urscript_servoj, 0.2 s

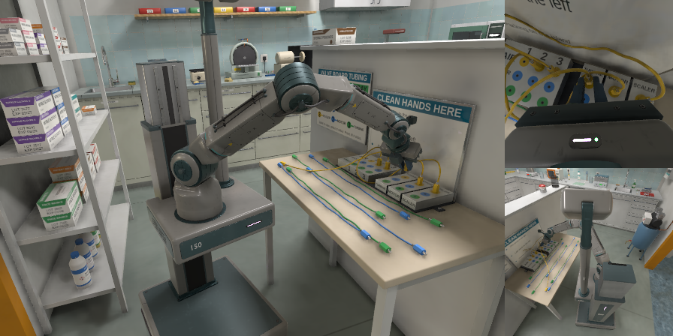R joints -32 51 46 83 -18 25 -30, 338 651 787, -9 63 -77, 99 16 1, 16. Torso joints 321. Base. Camera 884 -295 1193, -79 48 -37, 53 84 -5
servoj([-0.5591, 0.8823, 0.7997, 1.4506, -0.3190, 0.4352, -0.5155])
rq_move(219)
set_torso([0.321])
set_base([0.000, 0.000, 0.0000])

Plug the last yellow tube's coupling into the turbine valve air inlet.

servoj([-0.5638, 0.8856, 0.7984, 1.4460, -0.3201, 0.4328, -0.5143])
rq_move(254)
set_base([0.000, 0.000, -0.0003])
